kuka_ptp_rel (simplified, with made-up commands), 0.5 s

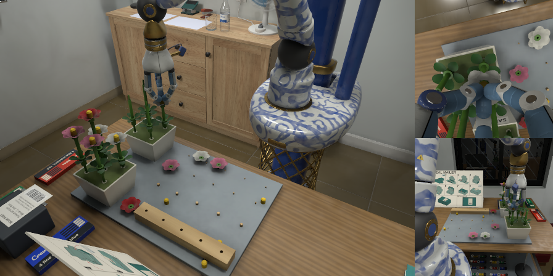R joints 10 22 -40 107 17 57 -105, 373 -288 987, 0 0 -100, 67 74 0, 2, tips 0 -9 146, 7 4 145, -8 4 146. Torso joints 522. Base. Camera 968 263 1426, -67 -44 -60, -54 84 -1

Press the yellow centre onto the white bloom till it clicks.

PTP_REL {A1 -0.09, A2 -0.22, A3 -0.05, A4 -0.36, A5 -0.25, A6 0.50, A7 0.27}
GRIP(0.0)
